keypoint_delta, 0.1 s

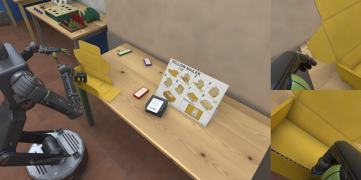R -418 953 1086, 0 100 0, 61 0 79, 0, tips 15 26 123, 20 38 121, 4 41 122, -12 46 122, -28 49 109. L -582 862 1273, 45 89 -4, -74 35 -58, 91, tips 15 6 124, 21 -100 125, 4 -101 125, -12 -101 122, -28 -100 104. Base. Camera 1808, 0 69 72, 100 0 0

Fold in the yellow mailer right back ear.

R493500499499500500501500499t503517496i498488492m501497498r500500500l500500500 L500500500503498503496502497t500500500i500500500m500500500r500500500l500499500 B500500500
